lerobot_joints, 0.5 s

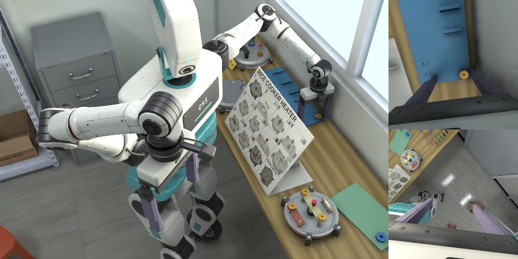R joints 1 142 23 78 -38 115 -170, 326 -390 550, 0 0 -100, 0 -100 0, 128. L joints 92 88 -118 98 -93 64 -27, 350 518 23, 0 0 -100, 62 79 0, 103. Torso joints 395. Base. Camera 674 -769 1299, -41 56 -72, 84 54 -6
{"right_j1.pos": 1.4, "right_j2.pos": 142.0, "right_j3.pos": 22.6, "right_j4.pos": 77.9, "right_j5.pos": -38.1, "right_j6.pos": 114.7, "right_j7.pos": -169.5, "right_grip.pos": 100, "left_j1.pos": 92.4, "left_j2.pos": 87.7, "left_j3.pos": -118.1, "left_j4.pos": 97.9, "left_j5.pos": -93.5, "left_j6.pos": 64.5, "left_j7.pos": -27.2, "left_grip.pos": 81, "t1.pos": 395.1, "forward.pos": 0.0, "left.pos": 0.0, "turn_left.pos": 0.0}

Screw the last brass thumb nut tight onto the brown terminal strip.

{"right_j1.pos": 1.4, "right_j2.pos": 142.0, "right_j3.pos": 22.6, "right_j4.pos": 77.9, "right_j5.pos": -38.0, "right_j6.pos": 114.7, "right_j7.pos": -169.5, "right_grip.pos": 100, "left_j1.pos": 92.3, "left_j2.pos": 87.8, "left_j3.pos": -118.1, "left_j4.pos": 97.9, "left_j5.pos": -93.5, "left_j6.pos": 64.3, "left_j7.pos": -27.1, "left_grip.pos": 49, "t1.pos": 395.1, "forward.pos": 0.0, "left.pos": 0.0, "turn_left.pos": 0.0}
